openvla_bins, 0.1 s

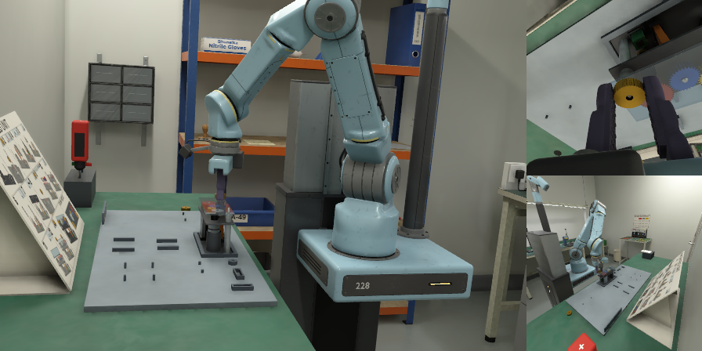R -92 38 1283, -6 98 18, -7 18 -98, 23. Base. Camera 383, 6 -98 -18

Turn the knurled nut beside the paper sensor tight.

129 128 128 127 141 131 1 128 128 128
